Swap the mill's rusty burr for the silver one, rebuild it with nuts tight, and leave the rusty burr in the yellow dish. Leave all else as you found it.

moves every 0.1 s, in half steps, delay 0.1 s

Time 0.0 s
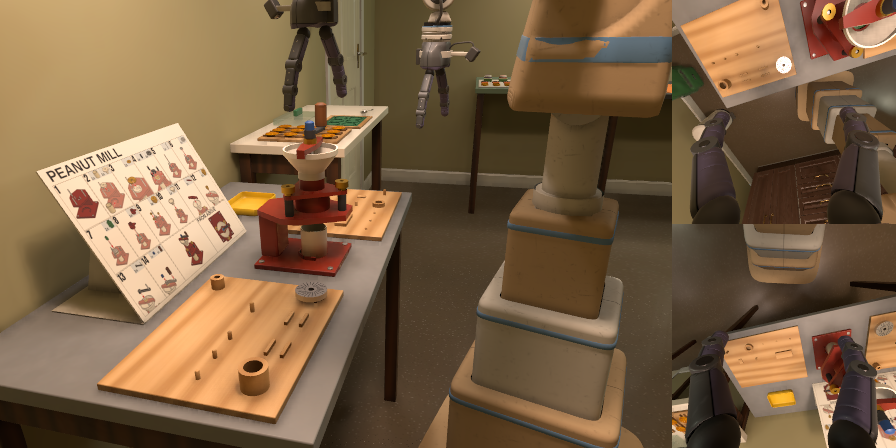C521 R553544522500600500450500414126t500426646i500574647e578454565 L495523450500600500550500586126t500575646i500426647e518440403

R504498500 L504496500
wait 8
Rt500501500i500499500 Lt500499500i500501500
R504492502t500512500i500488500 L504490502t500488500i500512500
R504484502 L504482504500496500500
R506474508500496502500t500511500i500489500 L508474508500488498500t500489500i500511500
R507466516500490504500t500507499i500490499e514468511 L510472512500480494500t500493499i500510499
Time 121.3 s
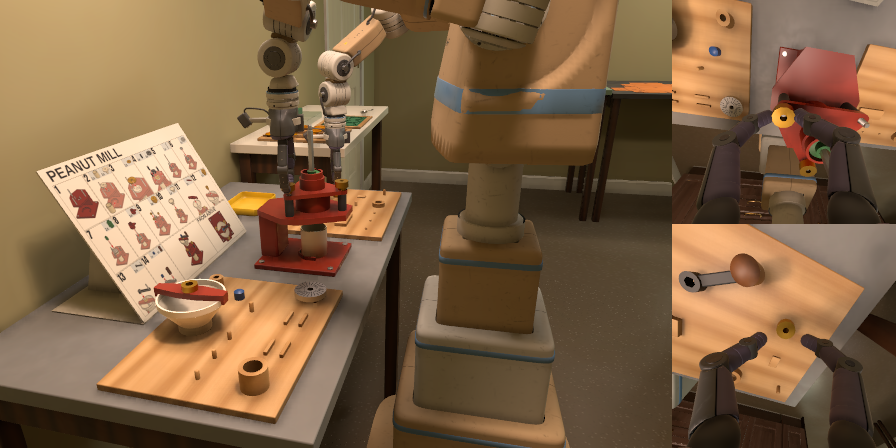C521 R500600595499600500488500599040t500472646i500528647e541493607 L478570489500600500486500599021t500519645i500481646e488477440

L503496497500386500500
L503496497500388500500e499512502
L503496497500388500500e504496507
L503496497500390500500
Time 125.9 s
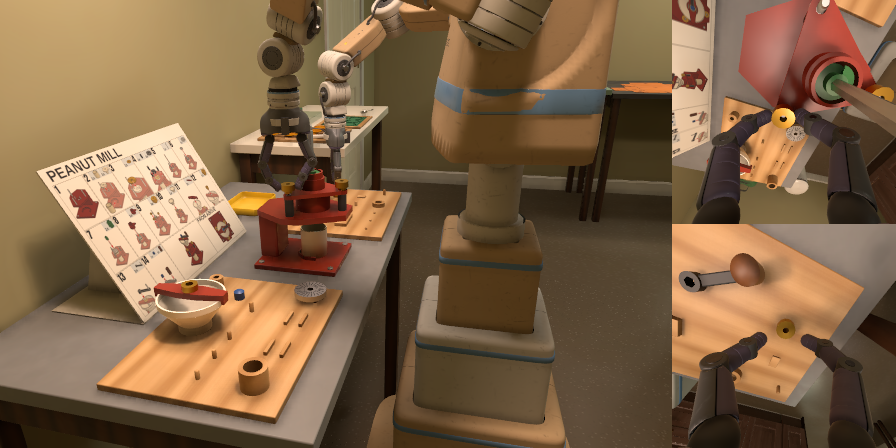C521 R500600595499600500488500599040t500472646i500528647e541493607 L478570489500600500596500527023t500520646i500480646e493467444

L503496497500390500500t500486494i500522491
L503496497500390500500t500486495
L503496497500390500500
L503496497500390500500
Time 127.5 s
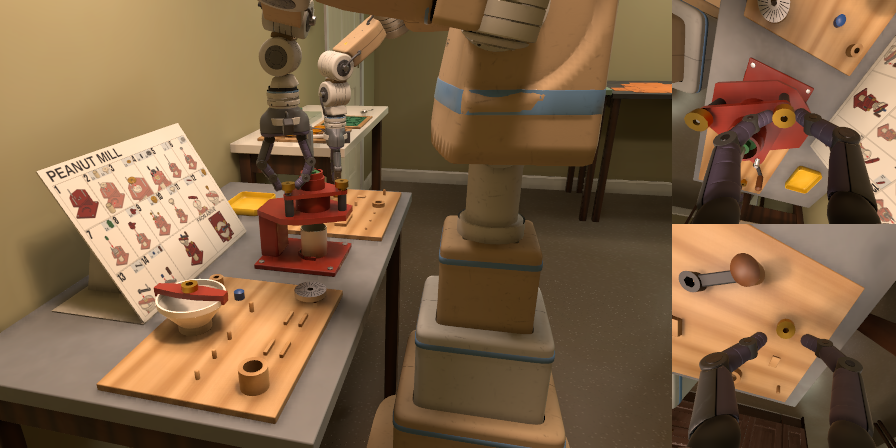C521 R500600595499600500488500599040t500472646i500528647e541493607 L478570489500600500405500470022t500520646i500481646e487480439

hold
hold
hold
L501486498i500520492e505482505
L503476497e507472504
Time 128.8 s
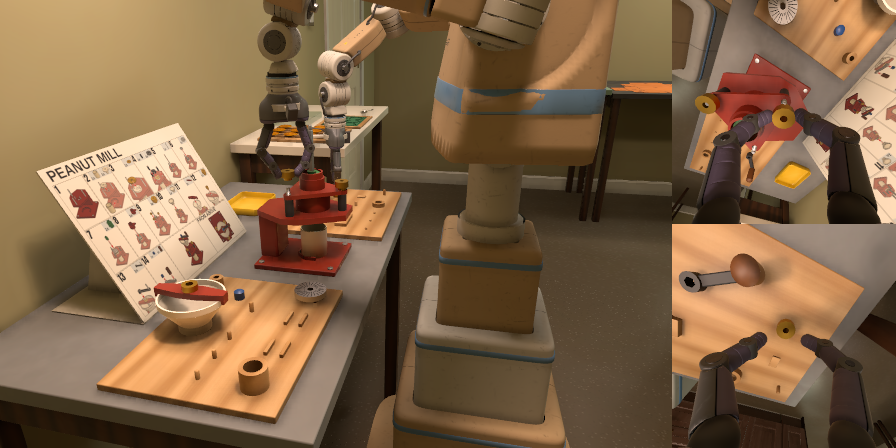C521 R500600595499600500488500599040t500472646i500528647e541493607 L478563489500600500405500468022t500519646i500481646e489473439

L489482470500506500500
L479496448500510500500
L467514424502514500500
L457526410502516500500
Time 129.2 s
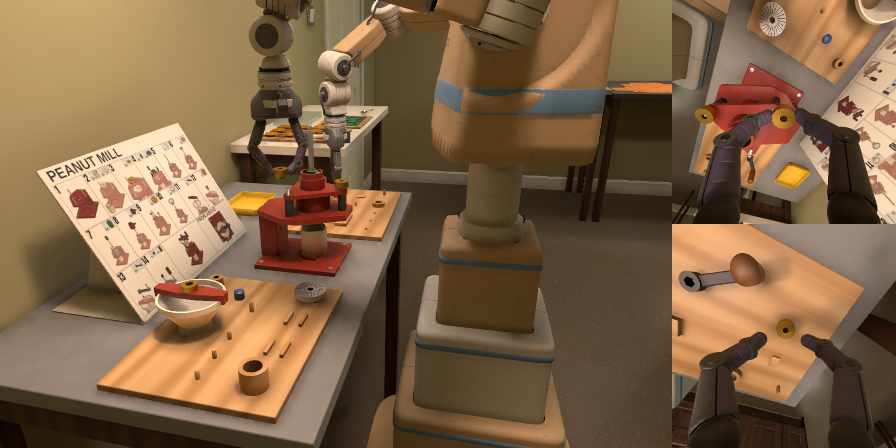C521 R500600595499600500488500599040t500472646i500528647e541493607 L473562479500600500403500474022t500519646i500481646e486472430

L456530404500516500500
L456530406498516500500
L456530406500518500500
L456530404500518502500
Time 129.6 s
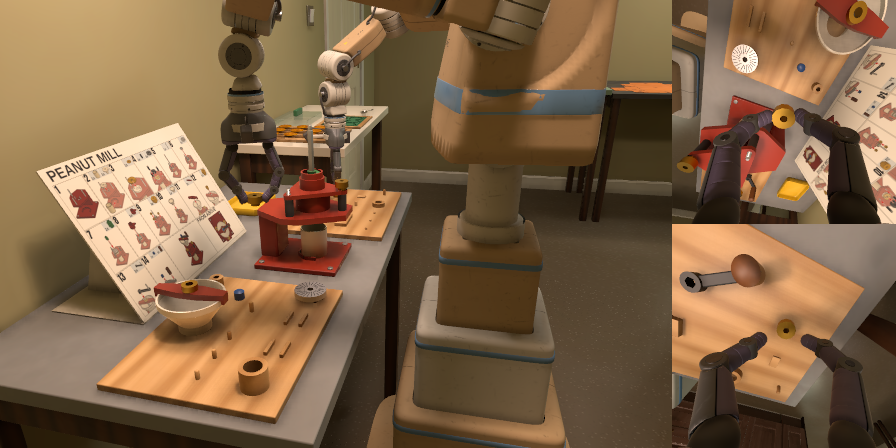C521 R500600595499600500488500599040t500472646i500528647e541493607 L463569459500600501401501487022t500519646i500481646e484475414

L455532402500516502500e501510444
L454532404500516500500e501520452
L455528408500518502500e501534452
L456530406499518502500e501542454
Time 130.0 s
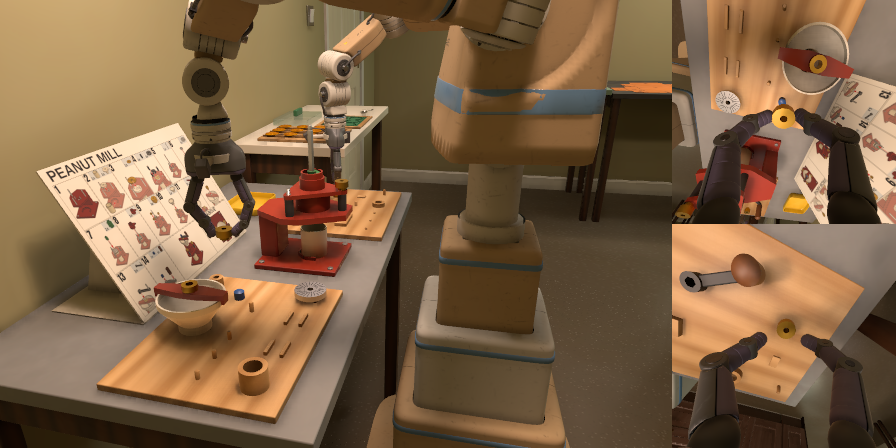C521 R500600595499600500488500599040t500472646i500528647e541493607 L453577439500600501400500500022t500519646i500481646e484480401

L456530406499516502500e503536460
L456530406500516500500e501538469
L459532409500518500500e500540482
L461538415500516502500e500544492
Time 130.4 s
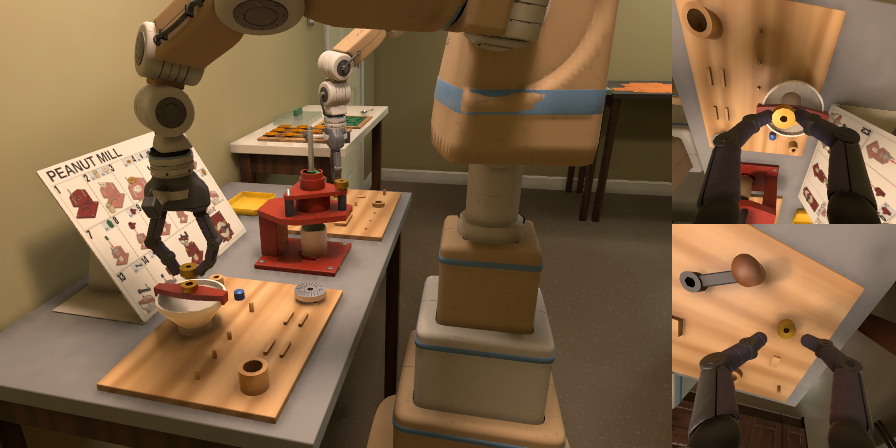C521 R500600595499600500488500599040t500472646i500528647e541493607 L443584419501600501401501512022t500519646i500481646e485488394

L469548431499514502500e498550507
L478556452499510502500e495556520
L489564474e496562526
L498564492e497558532
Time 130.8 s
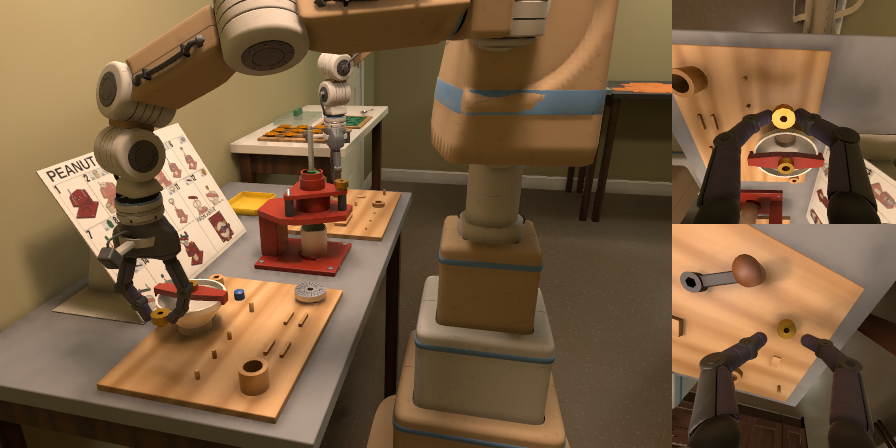C521 R500600595499600500488500599040t500472646i500528647e541493607 L437598407501600501402500519022t500519646i500481646e485499395

L502554500e497548532
L502538501
L504526501
L504516501
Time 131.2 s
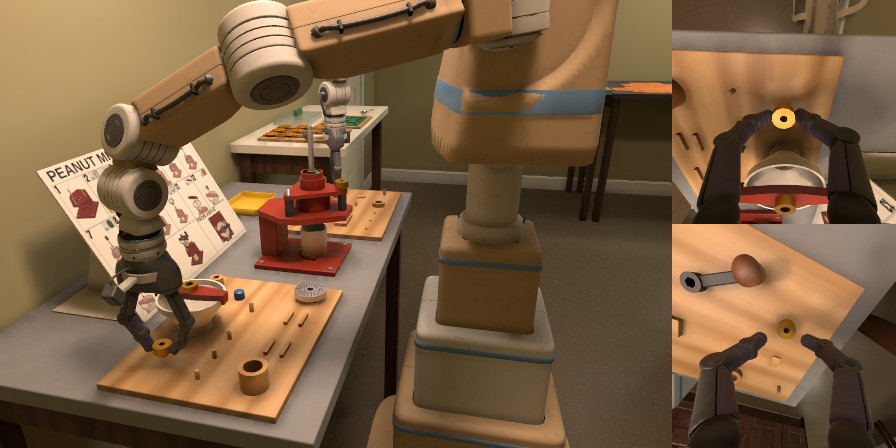C521 R500600595499600500488500599040t500472646i500528647e541493607 L437607407500600501402500519022t500519646i500481646e485507400

L504510499
L504510501
hold
hold
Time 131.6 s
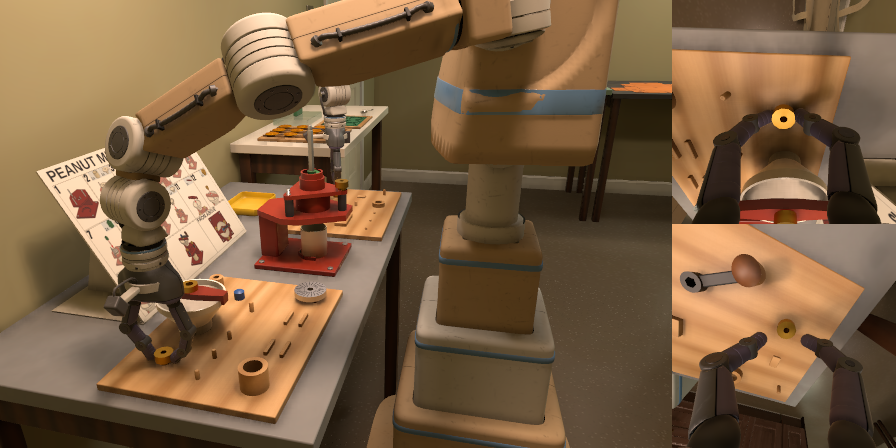C521 R500600595499600500488500599040t500472646i500528647e541493607 L437609407500600501402500519022t500519646i500481646e485509401

hold
Lt500490496i500514495
Lt500497499i500505499
Lt500501500i500499500
Lt500503500i500497500
Lt500505500i500495500
Lt500508500i500492500
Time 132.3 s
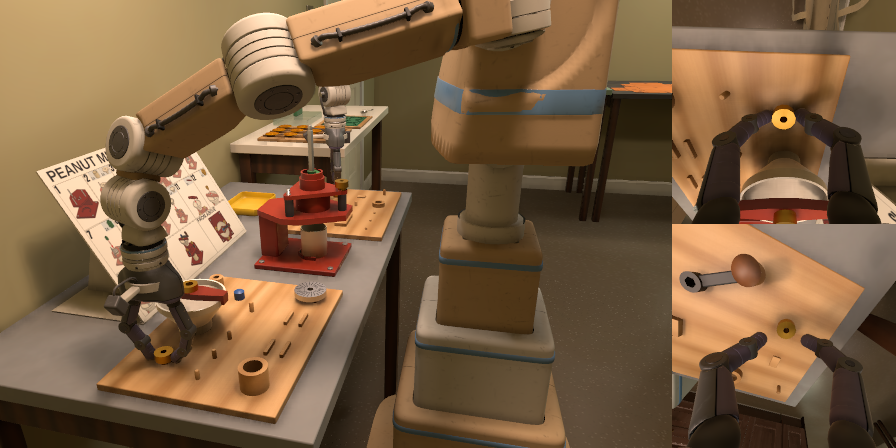C521 R500600595499600500488500599040t500472646i500528647e541493607 L437609407500600501402500519026t500522646i500479647e485509401

Lt500506500i500494500
Lt500503500
Li500499500
hold
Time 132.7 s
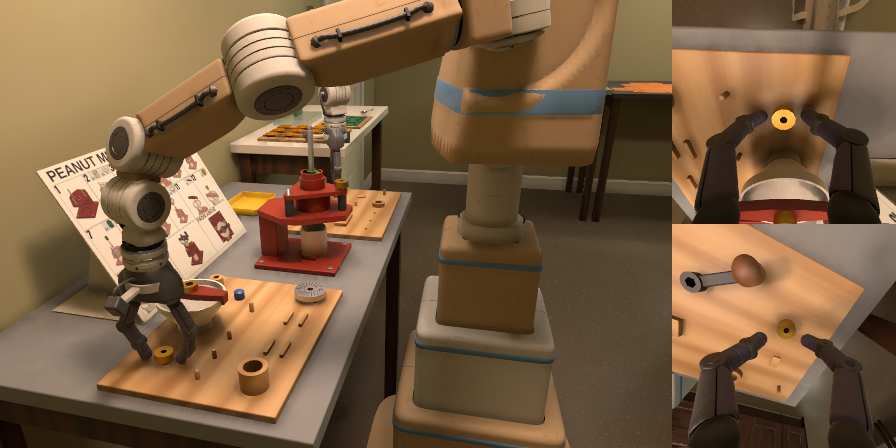C521 R500600595499600500488500599040t500472646i500528647e541493607 L437609407500600501402500519039t500528646i500472647e485509401

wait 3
L504490499
L504480499
L506466499
L506460499
L506462499
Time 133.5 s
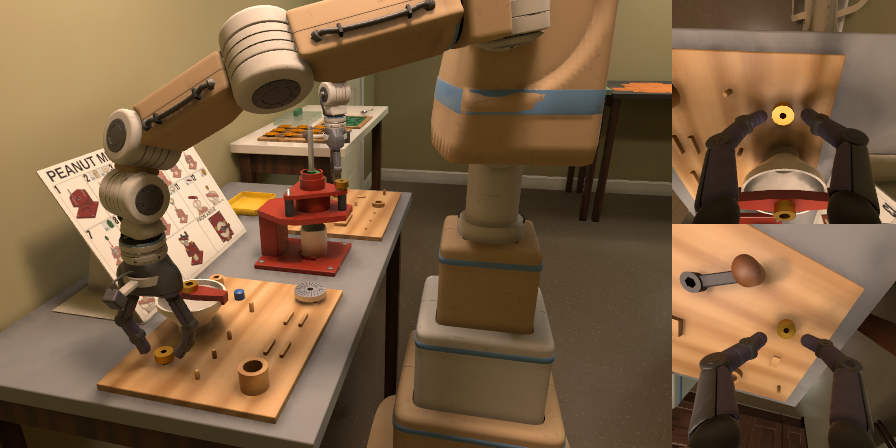C521 R500600595499600500488500599040t500472646i500528647e541493607 L437604407499600501402499519039t500528646i500472647e485504398

L504474499
L504486499
hold
hold
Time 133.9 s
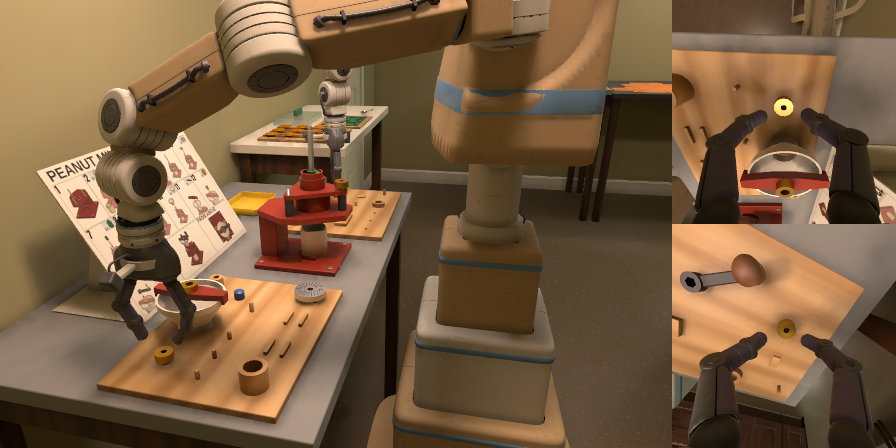C521 R500600595499600500488500599040t500472646i500528647e541493607 L437600407500600501402500519039t500528646i500472647e485502397

hold
hold
L504496501
L507496502
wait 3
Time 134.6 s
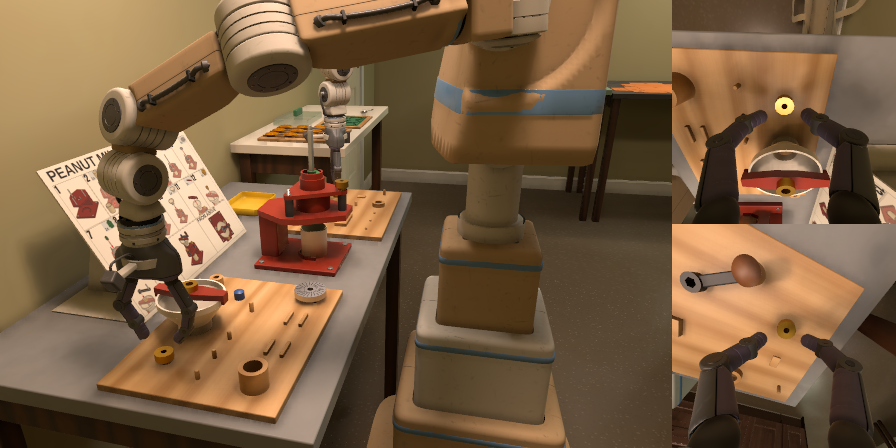C521 R500600595499600500488500599040t500472646i500528647e541493607 L437600407500600501402500519039t500528646i500472647e485502396

L504484501500502500500
L508468506
L522448521500508500500
L537434542500514500500
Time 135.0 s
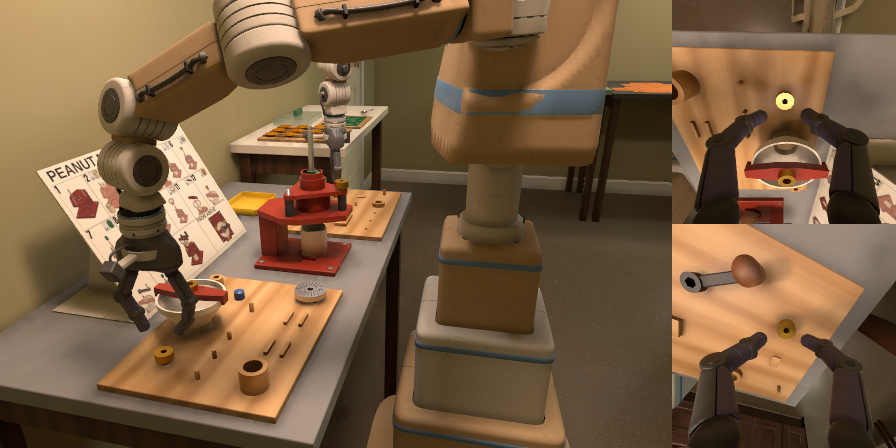C521 R500600595499600500488500599040t500472646i500528647e541493607 L439594410500600501402499522039t500528646i500472647e485497393

L547428558500518500500
L553426565500522498500
L556426569500524498500
L556426571500524498500
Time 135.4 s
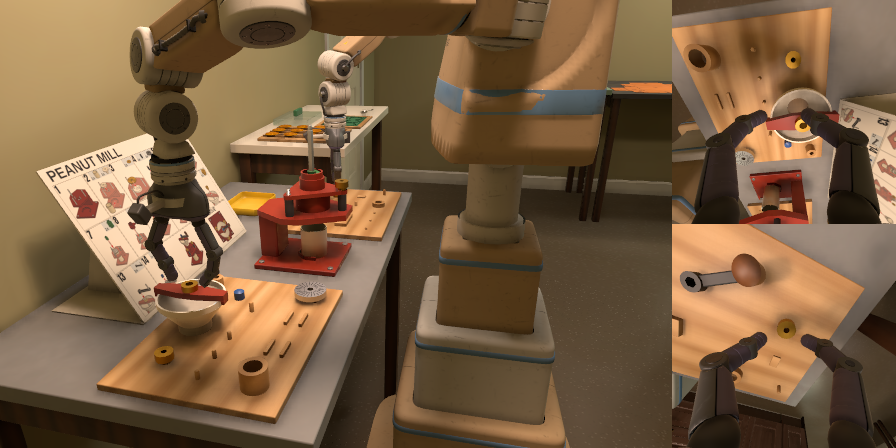C521 R500600595499600500488500599040t500472646i500528647e541493607 L449579423499600501407499537039t500528646i500472647e487487389

L556428571501524498500e498444527
L557426573501524498500e500436533
L558428570500524498500e500444541
L559430572500524498500e503442547
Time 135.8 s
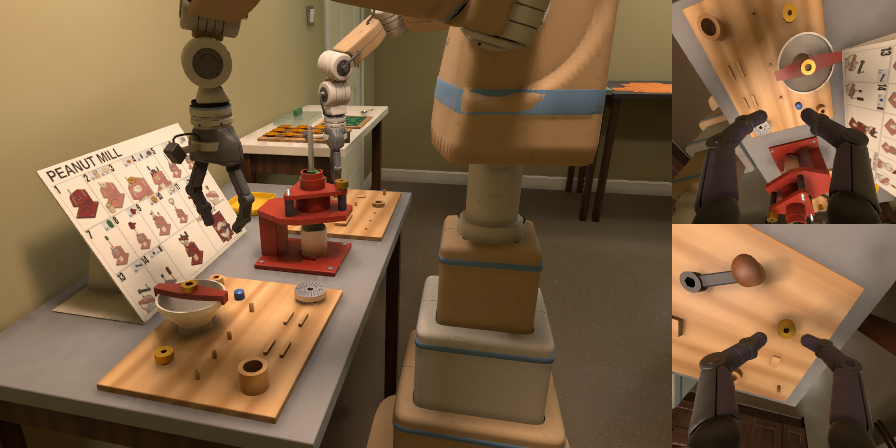C521 R500600595499600500488500599040t500472646i500528647e541493607 L461564438499600501415499553039t500528646i500472647e487474394

L559434572500524498500e504446550
L560434576500526498500e508442558
L560438578500526498500e513442563
L562442575501524498500e515450562
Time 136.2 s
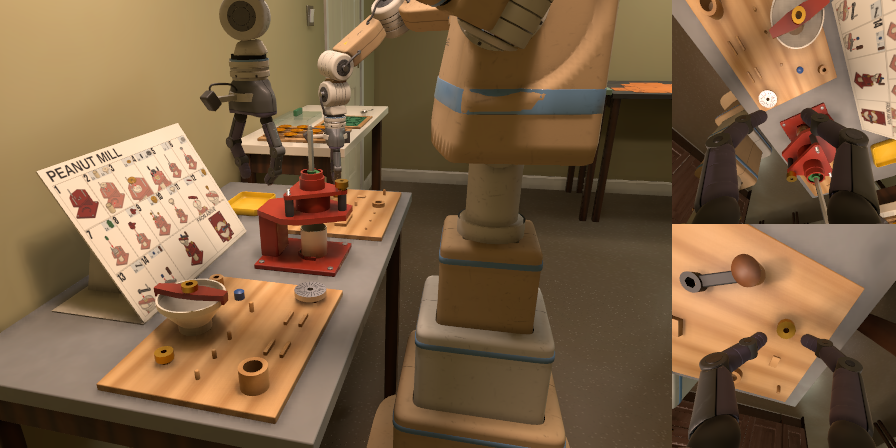C521 R500600595499600500488500599040t500472646i500528647e541493607 L473551454499600500426499568039t500528646i500472647e489462406

L562442575501526498500
L557446573500524498500
L550458562500522500500
L539468548502516500500
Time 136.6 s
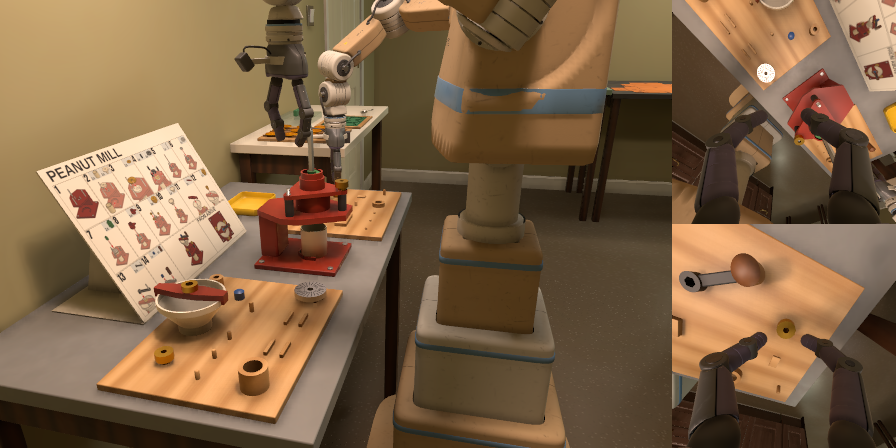C521 R500600595499600500488500599040t500472646i500528647e541493606 L485540470499600500439500579039t500528646i500472647e493454418

L528478532501512498500
L523482525501510498500
L528482532500512500500
L540482546500516500500
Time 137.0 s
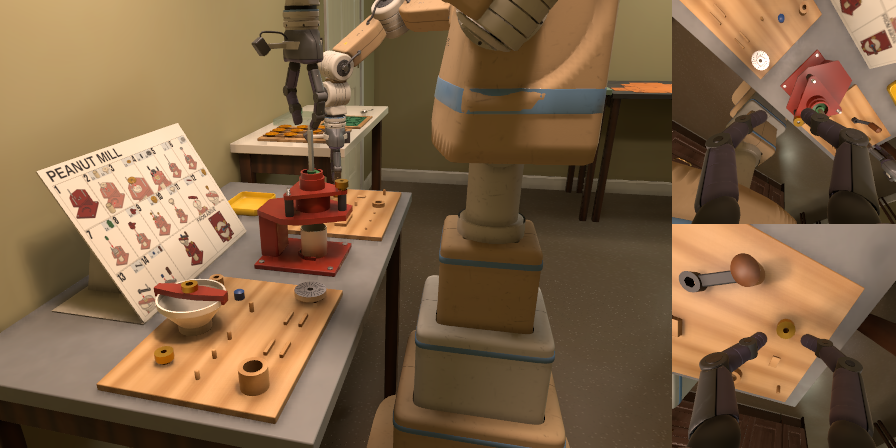C521 R500600595499600500488500599040t500472646i500528647e541493606 L490536478500600500447500585039t500528646i500472647e495451425

L550490560500520500500
L554504567502522500500
L550530560502522500500
L540554546502518500500
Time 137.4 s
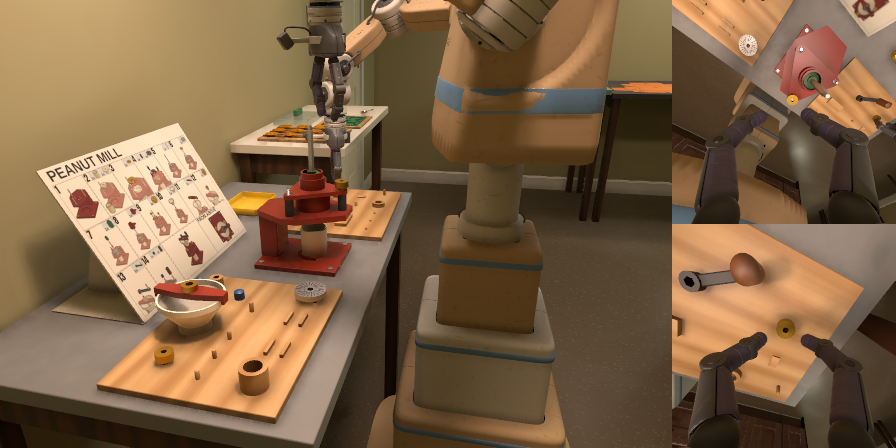C521 R500600595499600500488500599040t500472646i500528647e541493606 L501538491500600500461500592039t500528646i500472647e499452438

L526568529500510500500
L516572517502506500500
L508574506
L506568501502502501500
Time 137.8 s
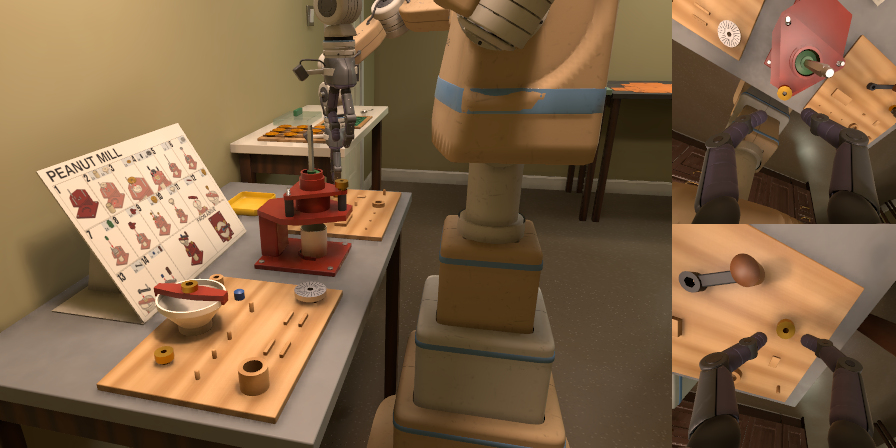C521 R500600595499600500488500599040t500472646i500528647e541493606 L505553496501600500466500594039t500528646i500472647e497462446

L504552499
L502536500
L501518498
hold
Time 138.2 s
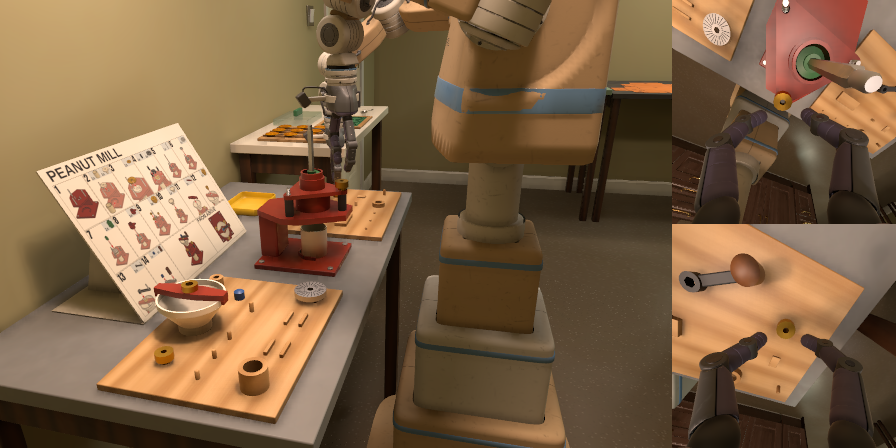C521 R500600595499600500488500599040t500472646i500528647e541493606 L505562497500600500466500594039t500528646i500472647e495467449

hold
hold
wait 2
L499498496
hold
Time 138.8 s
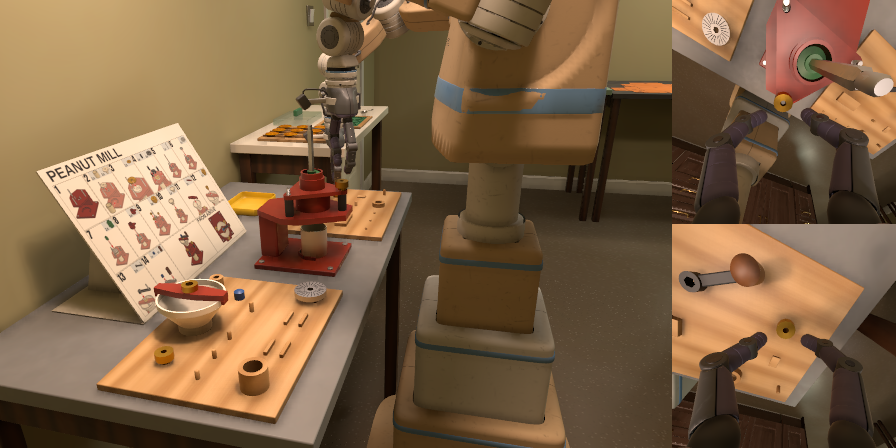C521 R500600595499600500488500599040t500472646i500528647e541493606 L505562496500600500466500594039t500528646i500472647e495467448

hold
hold
L501506496
L499516496
L499526496
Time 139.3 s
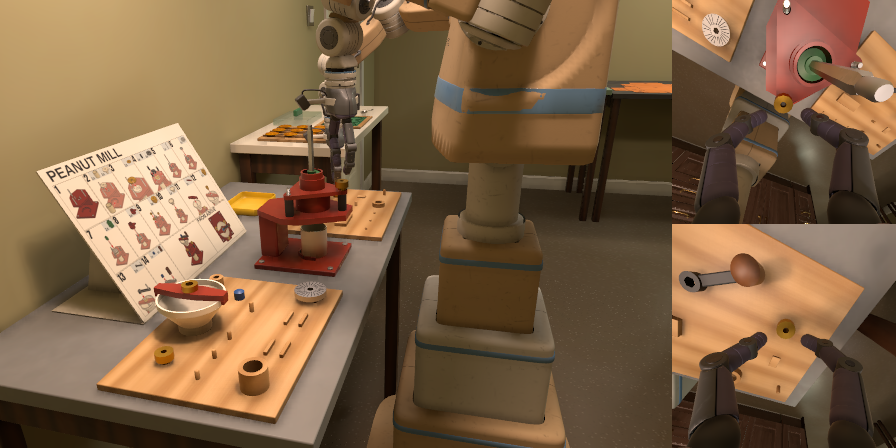C521 R500600595499600500488500599040t500472646i500528647e541493606 L504564496500600500466500594039t500528646i500472647e494469449

L501532496
L501530498500500500500
L501520498
L501510498
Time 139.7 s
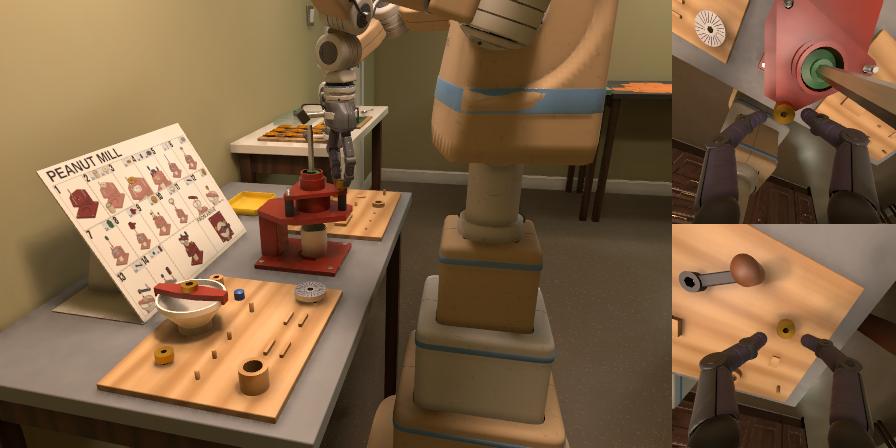C521 R500600595499600500488500599040t500472646i500528647e541493606 L504570496500600500466500594039t500528646i500472647e494473450

hold
hold
hold
Lt500495500i500505500
L501496498500498500500
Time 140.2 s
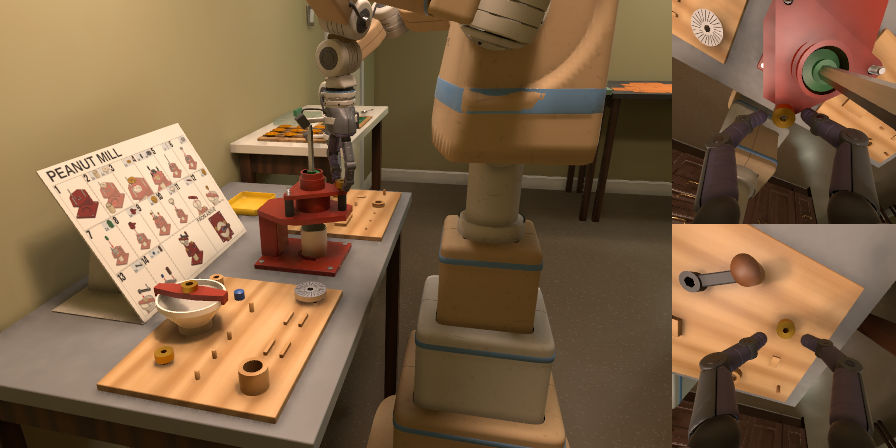C521 R500600595499600500488500599040t500472646i500528647e541493606 L504571496500600500466500594038t500527646i500473647e494473450

Lt500495500i500505500
L501498498500494500500t500495500i500505500
L501498498500474500500t500495500i500505500
L501498498500452500500t500495500i500505500
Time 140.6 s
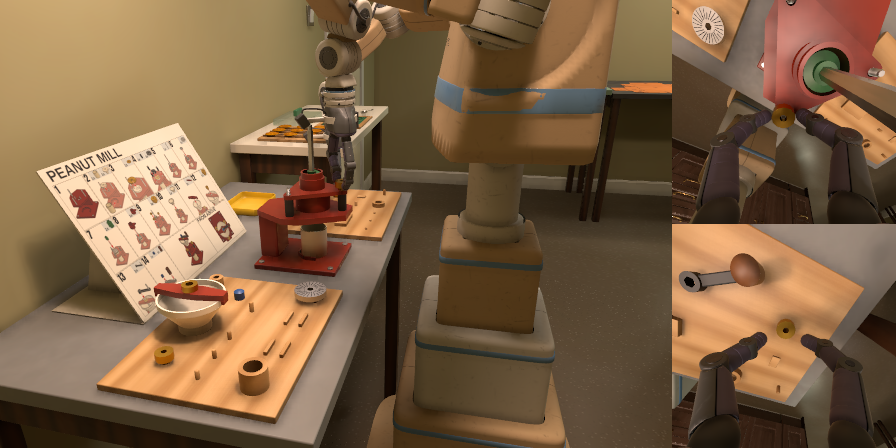C521 R500600595499600500488500599040t500472646i500528647e541493606 L504571496500600500458500591026t500521646i500479647e493474450

L501498498500424500500t500499500i500502500
L501498498500400500500t500490496i500517494
L501498498500388500500t500481491i500530485
L501496498500388500500t500475487i500538478e495514497
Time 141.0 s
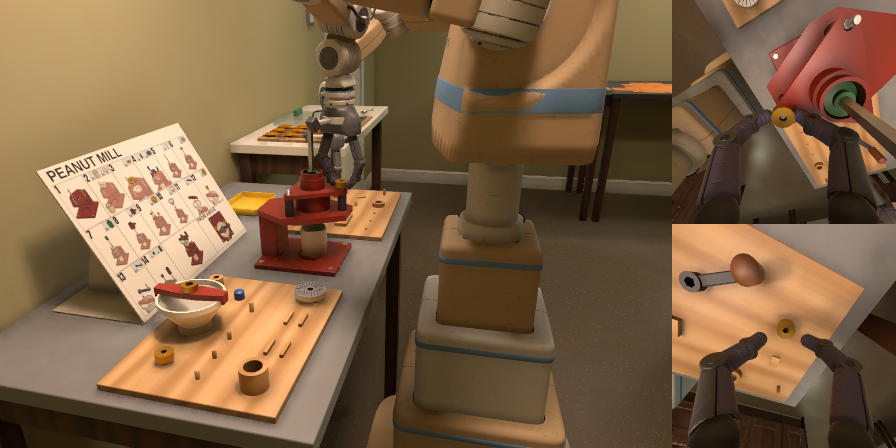C521 R500600595499600500488500599040t500472646i500528647e541493606 L504571496500600500411500545020t500518645i500481646e492479449

L501496498500388500500t500478489i500533482e500500500
L501496498500388500500t500480491i500531485e503498503
L501496498500386500500t500478490i500534482e503498503
L502496500500388500500t500476488i500537479e500502502
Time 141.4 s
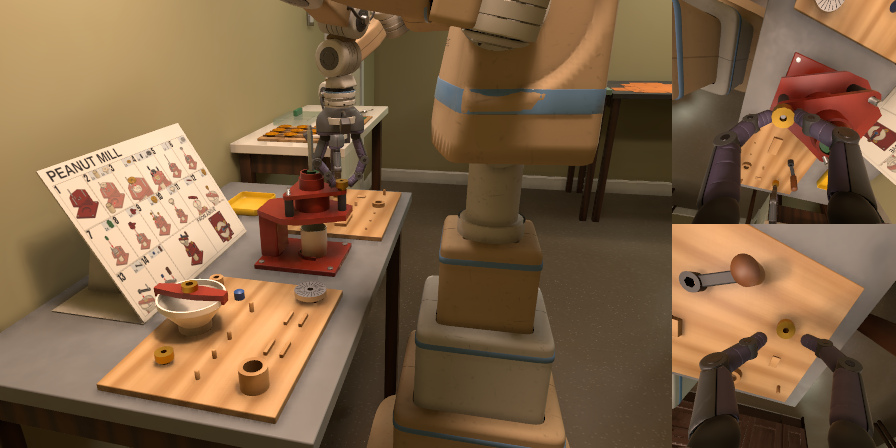C521 R500600595499600500488500599040t500472646i500528647e541493607 L504571496500600500407500464019t500517645i500481646e492479449

L502496500500386500500e500500502
L502496500500388500500
L500496500500388500500e503496503
L500496498500388500500
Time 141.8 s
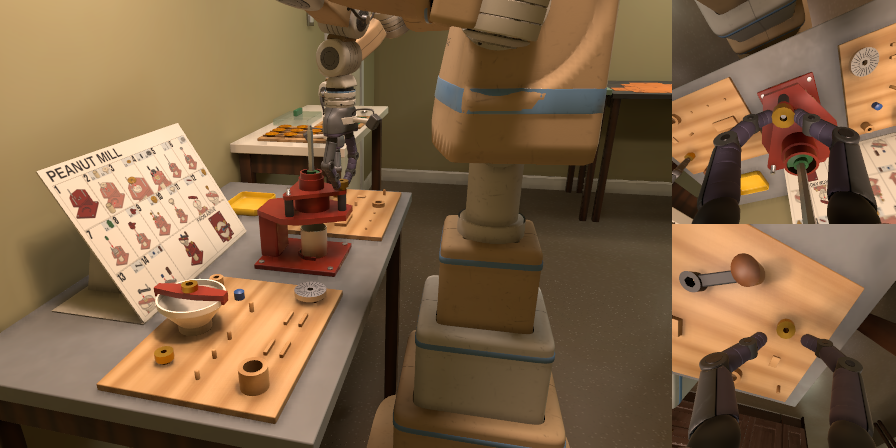C521 R500600595499600500488500599040t500472646i500528647e541493606 L504571496500600500463500407019t500518645i500482646e492479449

L500496498500386500500e502494501
L500496498500388500500
L500496500500386500500e498512500
L500496498500392502500e495508495
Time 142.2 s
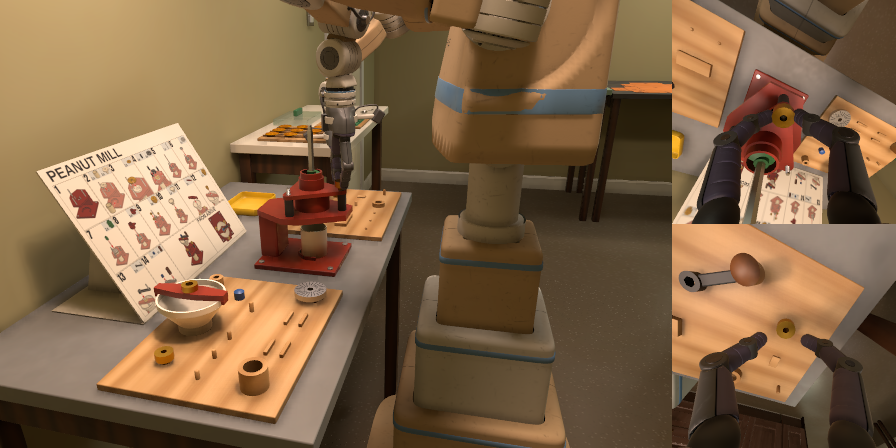C521 R500600595499600500488500599040t500472646i500528647e541493606 L504571496500600499545499411019t500518645i500482646e491480449

L500494498500434502500
L500496498500474500500
L500496498
hold
